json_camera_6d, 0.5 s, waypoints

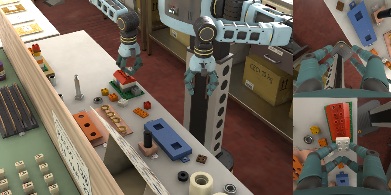R -68 -111 1539, 1 82 58, 92 -23 31, 24, tips 18 -18 130, 19 22 131, -19 4 126, -19 -5 127. L 186 -30 1274, 2 82 57, -100 -3 8, 44, tips 19 30 131, 19 -30 131, -19 -30 131, -19 30 131. Base. Camera 899, -2 -82 -57
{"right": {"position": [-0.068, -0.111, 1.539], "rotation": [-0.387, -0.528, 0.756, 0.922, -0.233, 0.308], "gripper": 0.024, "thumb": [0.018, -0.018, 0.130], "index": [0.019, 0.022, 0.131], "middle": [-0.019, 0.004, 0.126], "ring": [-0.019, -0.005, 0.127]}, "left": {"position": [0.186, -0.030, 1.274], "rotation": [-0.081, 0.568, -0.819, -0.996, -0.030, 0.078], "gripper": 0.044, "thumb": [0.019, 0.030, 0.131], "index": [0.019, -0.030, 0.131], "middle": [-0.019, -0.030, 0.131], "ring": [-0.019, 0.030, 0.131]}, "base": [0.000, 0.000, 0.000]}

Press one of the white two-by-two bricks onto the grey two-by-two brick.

{"right": {"position": [-0.029, -0.052, 1.538], "rotation": [-0.478, -0.492, 0.727, 0.878, -0.283, 0.386], "gripper": 0.009, "thumb": [0.018, 0.011, 0.115], "index": [0.019, -0.022, 0.103], "middle": [-0.019, -0.022, 0.107], "ring": [-0.019, 0.021, 0.107]}, "left": {"position": [0.185, -0.031, 1.275], "rotation": [-0.081, 0.569, -0.818, -0.996, -0.031, 0.078], "gripper": 0.044, "thumb": [0.019, 0.031, 0.131], "index": [0.019, -0.030, 0.131], "middle": [-0.019, -0.031, 0.131], "ring": [-0.019, 0.031, 0.131]}, "base": [0.000, 0.001, 0.000]}
